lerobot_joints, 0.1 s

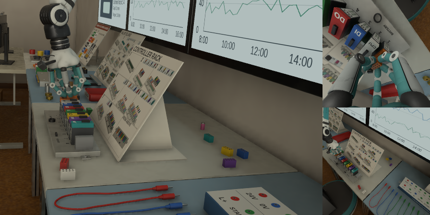R joints -36 79 134 10 -45 -52, 255 105 874, 23 1 -97, 16 99 5, 20, tips 0 -13 145, 18 -5 144, 8 17 144, -9 20 145, -14 -10 142. Torso joints 983. Base. Camera 124 -1185 1160, 32 92 -24, 95 -31 9
{"j1.pos": -36.3, "j2.pos": 78.9, "j3.pos": 133.8, "j4.pos": 10.3, "j5.pos": -44.6, "j6.pos": -52.4, "grip.pos": 13, "thumb_x.pos": 0.0, "thumb_y.pos": -13.3, "thumb_z.pos": 145.1, "index_x.pos": 18.2, "index_y.pos": -5.4, "index_z.pos": 143.9, "middle_x.pos": 8.2, "middle_y.pos": 16.9, "middle_z.pos": 144.2, "ring_x.pos": -8.7, "ring_y.pos": 19.9, "ring_z.pos": 144.9, "little_x.pos": -14.4, "little_y.pos": -10.1, "little_z.pos": 142.3, "t1.pos": 983.3, "forward.pos": 0.0, "left.pos": 0.0, "turn_left.pos": 0.0}

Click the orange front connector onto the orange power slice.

{"j1.pos": -36.2, "j2.pos": 78.7, "j3.pos": 133.9, "j4.pos": 10.3, "j5.pos": -44.6, "j6.pos": -52.5, "grip.pos": 16, "thumb_x.pos": 0.0, "thumb_y.pos": -15.0, "thumb_z.pos": 145.3, "index_x.pos": 20.1, "index_y.pos": -6.4, "index_z.pos": 143.9, "middle_x.pos": 10.1, "middle_y.pos": 18.9, "middle_z.pos": 144.2, "ring_x.pos": -10.4, "ring_y.pos": 20.7, "ring_z.pos": 144.8, "little_x.pos": -18.0, "little_y.pos": -10.1, "little_z.pos": 142.3, "t1.pos": 983.4, "forward.pos": 0.0, "left.pos": 0.0, "turn_left.pos": 0.0}
